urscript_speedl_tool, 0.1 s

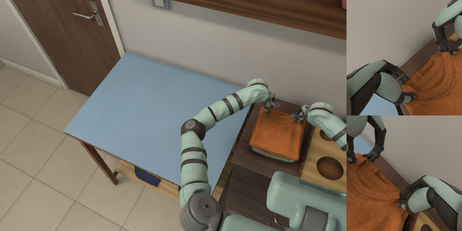R 425 1043 629, -16 99 -3, 33 8 94, 0, tips 12 36 103, 18 44 105, 1 44 105. L 313 1035 688, 11 97 -22, -52 -14 -84, 28, tips 12 -19 105, 18 -60 105, 4 -60 105. Base. Camera 1125, -8 83 55, 100 10 0

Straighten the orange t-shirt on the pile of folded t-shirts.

speedl(in_tool([0.000, 0.000, 0.000, 0.00, 0.00, 0.00]), a=5) # right
rq_move(255) # right
set_thumb([0.000, 0.000, 0.000]) # right
set_index([0.000, 0.000, 0.000]) # right
set_middle([0.000, 0.000, 0.000]) # right
speedl(in_tool([-0.002, 0.001, 0.021, 0.00, 0.00, 0.00]), a=5) # left
rq_move(164) # left
set_thumb([0.000, 0.000, 0.000]) # left
set_index([0.000, 0.000, 0.000]) # left
set_middle([0.000, 0.000, 0.000]) # left
set_base([0.000, 0.000, 0.00])
